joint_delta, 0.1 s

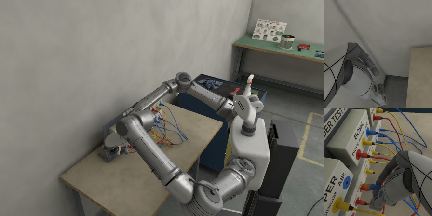R joints 108 39 -97 84 -93 95 11, 677 -109 207, 61 6 -79, -36 -87 -34, 2, tips 18 38 122, 19 63 124, 7 48 67, -11 47 60. L joints 115 87 -80 87 -84 83 -134, 602 350 462, 5 -17 -98, -96 -29 0, 10, tips 17 -32 122, 18 -70 124, 7 -47 80, -11 -43 71. Torso joints 654. Base. Camera 245 1027 1171, 20 -81 -54, -97 -24 1

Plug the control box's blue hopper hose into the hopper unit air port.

R489496495463488487468498t499506497i501495498m500500500r500500500 L500500500500500501500499t500500500i500500500m500500500r500500501
